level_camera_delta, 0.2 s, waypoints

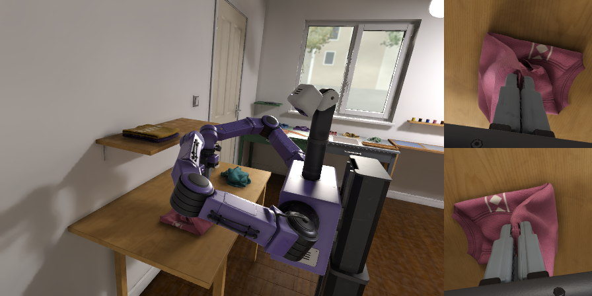R -40 463 1005, 0 100 0, 93 0 -37, 9. L -94 462 872, 1 100 0, -93 1 38, 6. Base. Camera 638, 2 29 96, 100 -7 0

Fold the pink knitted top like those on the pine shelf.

R471520512501500502499 L471521512501500502499 B500500500
